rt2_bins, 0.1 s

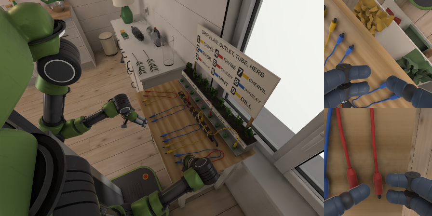R 394 -122 777, -7 -1 -100, 9 -100 0, 18, tips 0 -18 129, 12 17 131, -12 17 131. L 270 223 842, 44 -21 -87, -53 73 -44, 18, tips 0 18 129, 12 -17 131, -12 -17 131. Base. Camera 242 -325 1608, 18 62 -77, 92 -38 -9

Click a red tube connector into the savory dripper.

0 128 128 125 128 128 128 217 128 128 128 128 128 128 128 128 128 128 128 128 128 128 128 217 128 128 128 128 128 128 128 128 128 128 128 128
